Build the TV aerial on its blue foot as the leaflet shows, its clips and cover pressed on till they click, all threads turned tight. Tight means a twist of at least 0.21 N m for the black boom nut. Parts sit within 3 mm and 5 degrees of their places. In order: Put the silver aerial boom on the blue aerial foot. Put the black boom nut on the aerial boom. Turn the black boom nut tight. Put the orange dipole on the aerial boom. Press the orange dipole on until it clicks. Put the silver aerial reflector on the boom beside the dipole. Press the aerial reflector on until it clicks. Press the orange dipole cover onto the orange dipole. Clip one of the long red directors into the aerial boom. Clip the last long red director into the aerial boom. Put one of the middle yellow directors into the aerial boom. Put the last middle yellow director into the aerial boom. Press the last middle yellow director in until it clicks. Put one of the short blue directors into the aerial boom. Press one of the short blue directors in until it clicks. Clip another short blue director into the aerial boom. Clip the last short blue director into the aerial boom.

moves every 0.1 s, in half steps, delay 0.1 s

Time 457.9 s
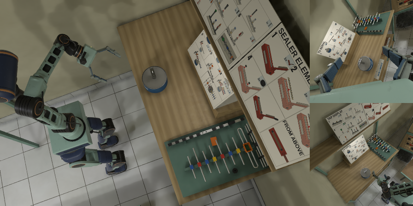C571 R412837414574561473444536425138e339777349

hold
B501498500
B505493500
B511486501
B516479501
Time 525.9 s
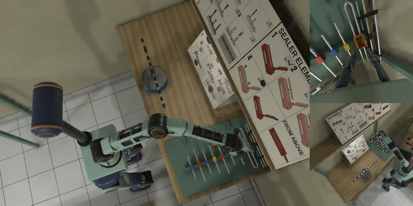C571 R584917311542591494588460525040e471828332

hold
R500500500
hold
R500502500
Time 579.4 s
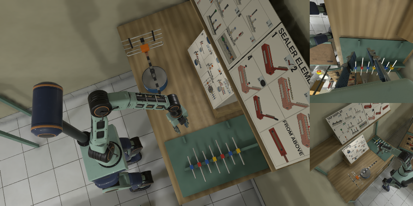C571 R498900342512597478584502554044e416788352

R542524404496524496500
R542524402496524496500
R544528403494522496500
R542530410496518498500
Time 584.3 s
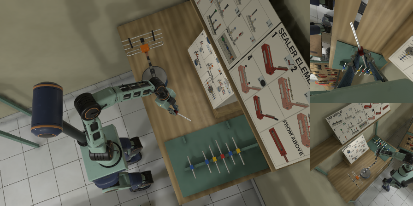C571 R484890376526595484550501586017e399783347

R457486604500466500500
R457488604502466500500
R458490602502466502500
R456490601502466502500
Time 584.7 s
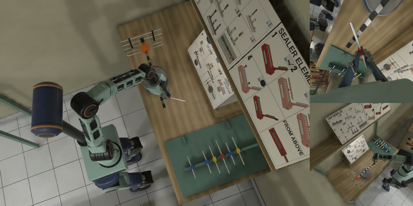C571 R475887398529595491527501596017e396784350

R455492605502466500500
R458492604502468500500
R458492602502470500500e486518537
R458494602502472500500
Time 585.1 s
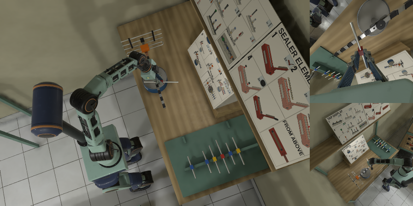C571 R465885420530595498503501600017e393787356

R455496603500472500500
R457498604500474500500
R457502604502474500500
R458504602502478500500
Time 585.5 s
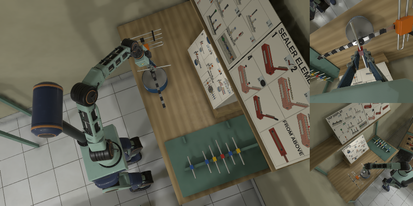C571 R455885443530595504483502599017e392793367

R462508592502482500500
R467514576502486500500
R479518553
R486518531
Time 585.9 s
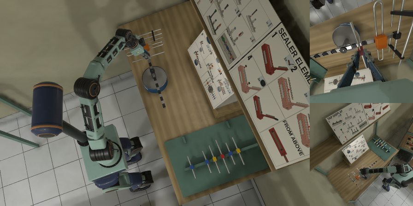C571 R448888459529595507473501596017e392801376

R495512514
hold
hold
hold
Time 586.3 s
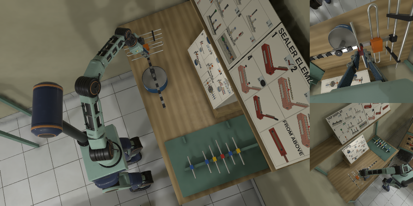C571 R448890461529595508473500596017e392802377

R498512498
R498524496500500498500
R498528498
R498526500
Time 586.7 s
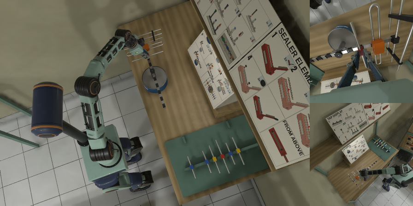C571 R447894460530595508473501596017e391803378

R500526500
R500524498
R500520500
R500524500
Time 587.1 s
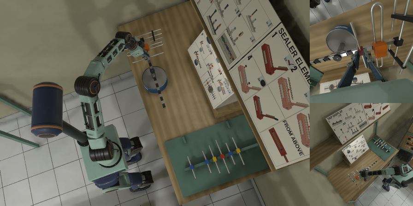C571 R447897460531595508473500596017e391803379

hold
hold
R498512500
R498502500
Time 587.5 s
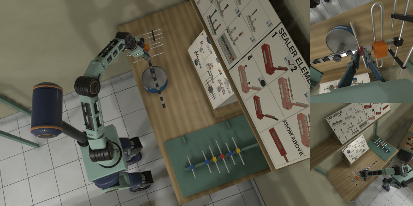C571 R447897461530595508473500596017e391803379

R498496498
R498492498500500500500
hold
hold
R498492500500500498514
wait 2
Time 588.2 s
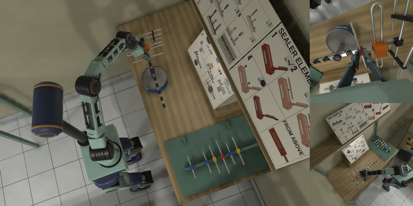C571 R447897461530595508473501596017e391803379

hold
hold
hold
R502500500500500500500
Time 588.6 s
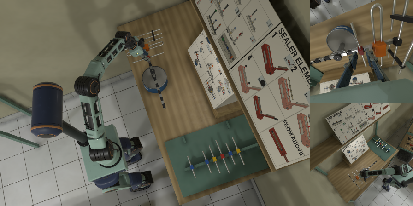C571 R447896461530595508473501596031e391803378

hold
R498492498
R494480496
R497470488502500500500
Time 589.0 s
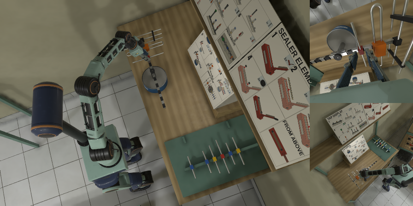C571 R447894460530595508473500596031e391802377

R503472478
R516478461500504502500
R532482444500508502500
R545488429500514504500e506472466
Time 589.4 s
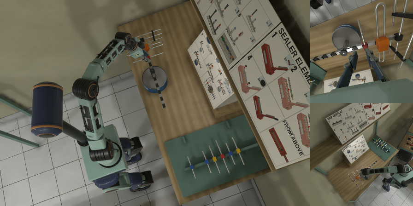C571 R450889452529595508476499597031e391796371

R553492417500520504500e510476467
R560498410500522504500
R562502408500524504500
R564504408498526506500
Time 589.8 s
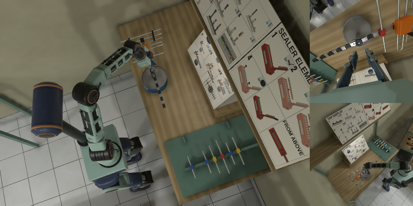C571 R463888433528596504492498600031e395791363

R562506412498528506500
R562508412498530504500
R564508410498530502500
R562510410498532502500
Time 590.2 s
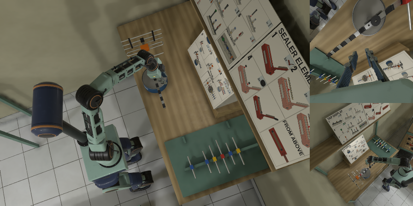C571 R477889414525597498514499599031e400789359

R562510412498532502500
R564510412498532502500e524504503
R564512412498534502500e528508508
R564514410498534502500e532512508
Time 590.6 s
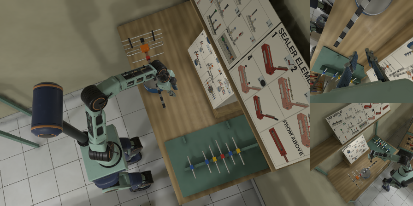C571 R491892394521597491538500593031e406789359

R564514412498534500500
R561514414496534500500
R561514414496532500500
R563516414496532498500
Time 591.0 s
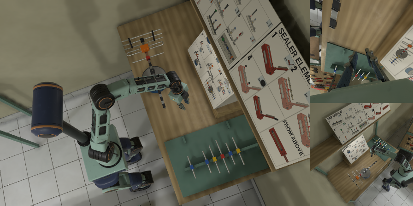C571 R504895375517597484560502580031e415793361

R564516412496534498500
R563516414496532498500
R563518414496530496500
R561520414496528496500
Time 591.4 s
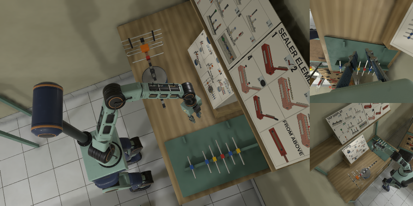C571 R518899356514596478577503563031e427799362

R564520412496530496500
R564520412496528494500
R563522414496526494500
R564524412494524496500
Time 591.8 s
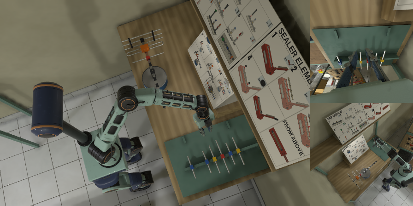C571 R532903337511595472589502545031e441808361

R561526416496522496500
R559528418496520494500
R555528423496516494500
R544530437498510496500
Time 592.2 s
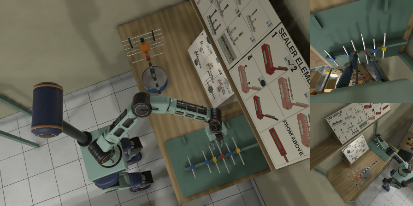C571 R545909319509594468595501531031e456818355

R529526458
R515518477498500498500e514518497
Re504508506
hold
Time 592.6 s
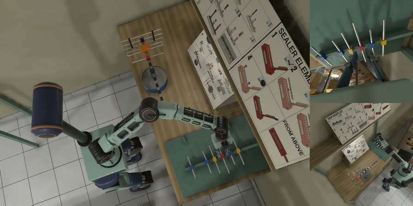C571 R550914313509594467596501529031e460822353

hold
hold
R502512500
R502524498
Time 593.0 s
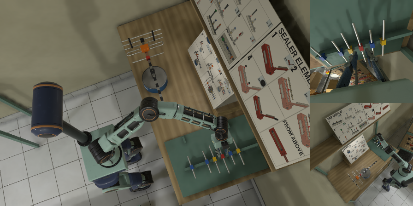C571 R550914313509594467596501529031e460823353

R502534494
R503534490
R503530490
R502522492
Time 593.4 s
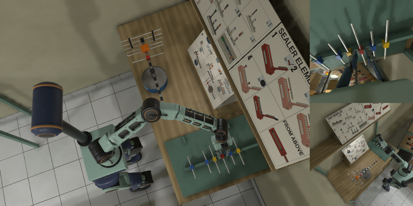C571 R550921311509594467596501529031e462826353

R502510496
hold
hold
hold
R500500500500500500469
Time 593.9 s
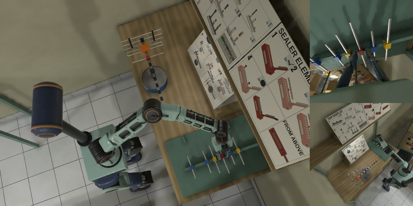C571 R550923311509594467596501529031e463827352

hold
hold
hold
hold
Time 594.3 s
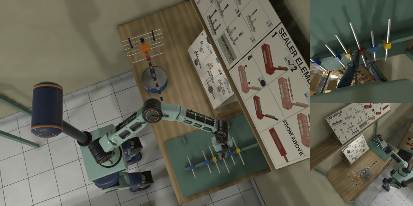C571 R550923311509594467596501529017e463827352

hold
R500490502
R498476502
R496466506
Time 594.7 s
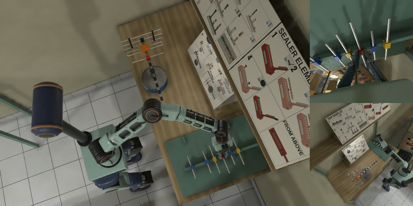C571 R550920311509594467596501529017e462825352

R489464515
R478464529498496500500
R465462546498490500500
R454462563500484500500
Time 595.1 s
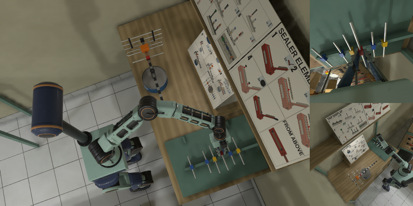C571 R546912317511594467594500533017e456818356

R447464575500482502500
R443466581500478502500e428454534
R441470580500476502500
R441472584500474502500
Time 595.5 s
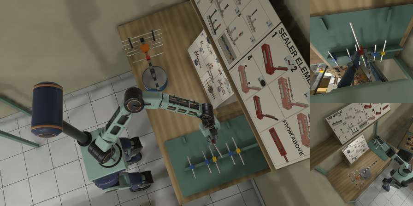C571 R534905334517594470588500548017e440807362

R441474584500472502500
R441476586500470502500
R439476584500470502500
R439478584500470502500
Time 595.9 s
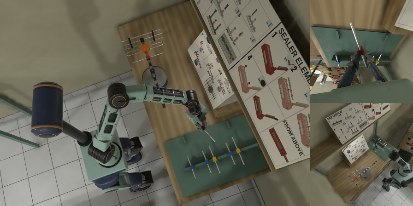C571 R521899352523594474575500566017e424798364

R441480586500468502500
R441480586500468502500
R439480586500468502500
R439482586502466502500e449480489
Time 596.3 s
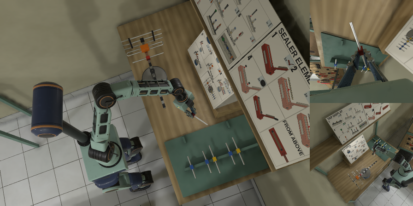C571 R507895371528594480557501582017e411792361

R441484586502466500500e453482487
R439484586500466500500e459484485
R439484584500468502500e465486488
R441484586500468502500
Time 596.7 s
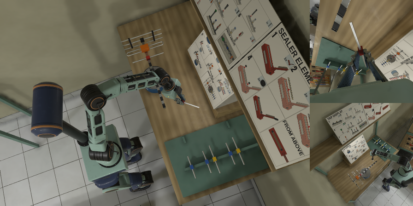C571 R494891390532594488534501594017e401789358

R441486586500468502500
R441486586500468500500
R438488588502468500500
R439490586502470500500
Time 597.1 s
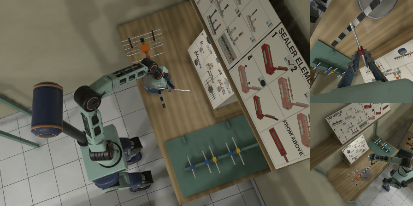C571 R480888409534594496511501599017e396787357

R439490586500470500500
R439490586500472502500
R439492586502474502500
R441496586502476500500
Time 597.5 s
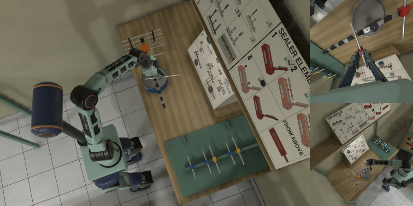C571 R466886428533594503489501599017e393789360

R439498586500476500500
R441502582500480500500
R450506571502486500500e482522531
R463512554502492500500
